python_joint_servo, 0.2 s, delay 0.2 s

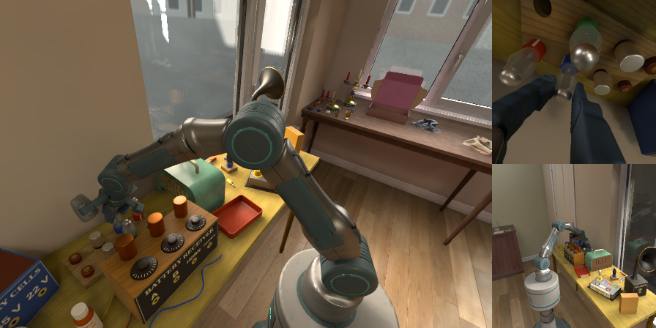R joints -4 35 89 -11 30 21, 742 31 1060, 45 -6 -89, 15 99 1, 29. Torso joints 224. Base. Camera 227 395 1645, 19 -81 -56, -95 -29 9
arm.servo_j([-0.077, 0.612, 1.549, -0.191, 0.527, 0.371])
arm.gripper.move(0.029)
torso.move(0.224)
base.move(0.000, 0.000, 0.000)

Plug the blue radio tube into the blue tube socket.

arm.servo_j([-0.076, 0.579, 1.528, -0.184, 0.582, 0.358])
arm.gripper.move(0.000)
